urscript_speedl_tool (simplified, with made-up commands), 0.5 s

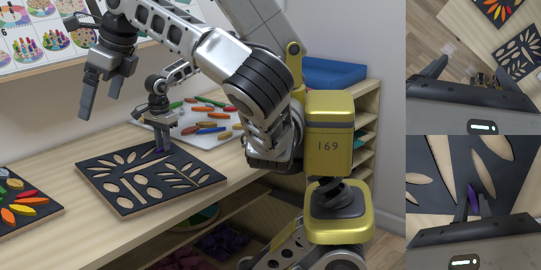R -173 629 1438, 0 100 0, -74 0 67, 24. L -217 282 874, -39 91 12, 28 0 96, 110. Base. Camera 668, -3 38 92, 100 7 0

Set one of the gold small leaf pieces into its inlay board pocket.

right: speedl(in_tool([-0.004, 0.004, -0.033, 0.00, 0.00, 0.01]), a=5)
right: rq_move(201)
left: speedl(in_tool([0.000, 0.000, 0.000, 0.00, 0.00, 0.00]), a=5)
left: rq_move(0)
set_base([0.000, 0.000, 0.000])
